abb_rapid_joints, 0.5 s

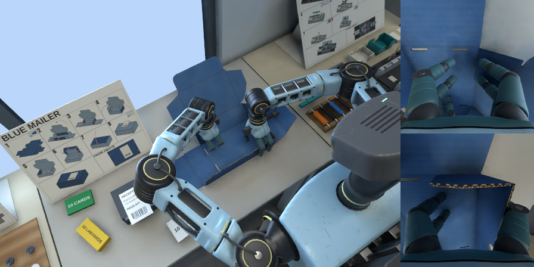R joints 81 29 -92 102 -90 89 73, 394 -61 805, -17 0 -98, -98 0 17, 70, tips 19 -44 131, 19 43 131, -19 43 131, -19 -42 131. L joints 101 28 -115 90 -75 66 57, 496 85 817, -1 -11 -99, 100 0 -1, 40, tips 19 27 131, 19 -29 131, -19 -28 131, -19 26 130. Torso joints 603. Base. Camera 22 344 1752, 48 -22 -85, -51 -86 -6
T_ROB_R: MoveAbsJ [80.9,28.6,-91.9,101.6,-89.5,88.6,73.1], vmax, fine, tool0;
T_ROB_R: g_MoveTo 70.4;
T_ROB_R: Set_thumb [18.6,-43.6,131.1];
T_ROB_R: Set_index [18.6,42.9,131.0];
T_ROB_R: Set_middle [-18.6,43.2,131.0];
T_ROB_R: Set_ring [-18.6,-42.4,131.1];
T_ROB_L: MoveAbsJ [101.2,27.7,-114.5,89.8,-75.4,65.9,56.8], vmax, fine, tool0;
T_ROB_L: g_MoveTo 39.9;
T_ROB_L: Set_thumb [18.5,27.5,130.8];
T_ROB_L: Set_index [18.6,-28.6,131.1];
T_ROB_L: Set_middle [-18.6,-28.2,131.1];
T_ROB_L: Set_ring [-18.6,26.2,130.3];
Set_torso [602.6];
Set_base [0.0,0.0,0.0];

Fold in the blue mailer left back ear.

T_ROB_R: MoveAbsJ [79.8,27.9,-92.3,99.1,-88.7,88.6,71.3], vmax, fine, tool0;
T_ROB_R: g_MoveTo 77.1;
T_ROB_R: Set_thumb [18.6,-50.8,131.1];
T_ROB_R: Set_index [18.6,42.7,131.1];
T_ROB_R: Set_middle [-18.6,42.3,130.6];
T_ROB_R: Set_ring [-18.6,-52.4,131.1];
T_ROB_L: MoveAbsJ [101.8,32.0,-113.6,93.0,-75.0,64.5,55.5], vmax, fine, tool0;
T_ROB_L: Set_thumb [18.5,27.8,130.6];
T_ROB_L: Set_index [18.6,-29.0,131.1];
T_ROB_L: Set_middle [-18.6,-28.6,130.6];
T_ROB_L: Set_ring [-18.6,28.7,131.2];
Set_torso [601.7];
